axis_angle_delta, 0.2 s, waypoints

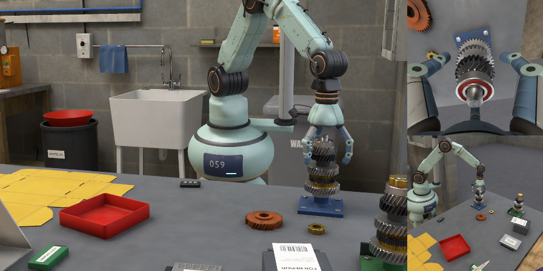R 394 349 151, 0 0 -100, -72 69 0, 100, tips 0 -58 147, 50 30 147, -50 29 147. Base. Camera 1669 333 487, -95 -24 -22, -24 97 -1

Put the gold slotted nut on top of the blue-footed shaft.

position: 0.0 0.0 4.9; rotation: 0.00 0.00 1.00 7.4; gripper: 10.0; index: 0.0 0.0 0.0; middle: -0.1 0.1 0.0
base: 0.0 0.0 0.0
